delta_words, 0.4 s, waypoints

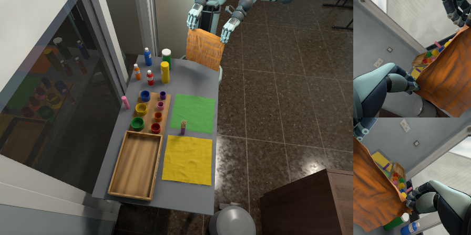R 102 705 991, -18 94 -30, -48 -35 -81, 0, tips 13 37 103, 17 49 106, 3 47 104, -11 43 102. L 257 708 892, -22 94 -27, 56 34 76, 0, tips 12 -33 106, 16 -44 106, 2 -43 108, -10 -38 103. Base. Camera 971, 1 87 50, 100 -1 0

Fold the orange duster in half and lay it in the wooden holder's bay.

R right 0t502514494i499486495m500496498r500500500 L right 0 open 1t503473490i501516494m502510495r500500500
